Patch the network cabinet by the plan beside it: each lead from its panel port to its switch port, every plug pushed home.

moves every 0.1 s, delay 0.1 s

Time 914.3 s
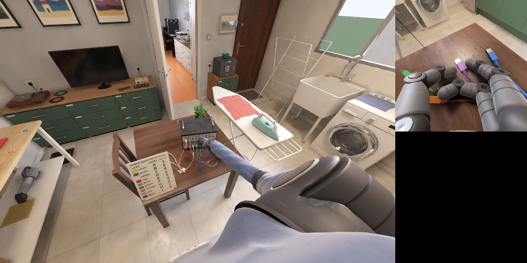C543 R557745434577564500485518403000t500480665i515517677m485475619e583670335

Rt500508501
Rt500511501i500487493
Rt500514499
Rt500517496
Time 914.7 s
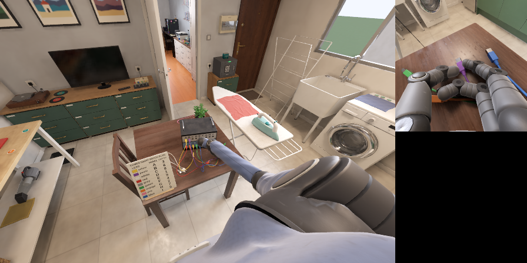C543 R556744435577564501485519403000t500486668i515512676m485475619e583670335

R502502498500500500500t500517492
R502503497t500513493
Rt500508495
Rt500504496
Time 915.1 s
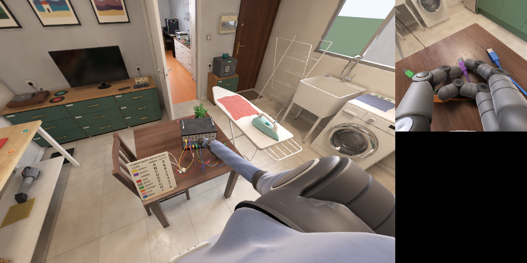C543 R557744435577564501485519403000t500489668i515515677m485475619e583670335

Rt500501497
Rt500500497
Rt500501497
R500501499t500504496
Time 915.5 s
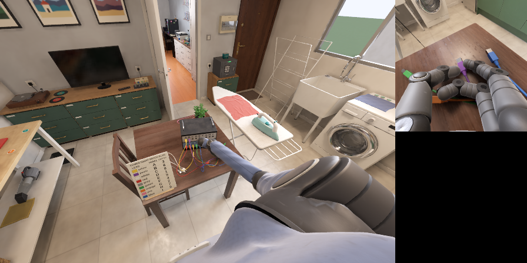C543 R557744435577564501485519403000t500486666i515512675m485475619e583670335

Rt500507495
Rt500511495
Rt500514494
R499499499501498501500t500517493
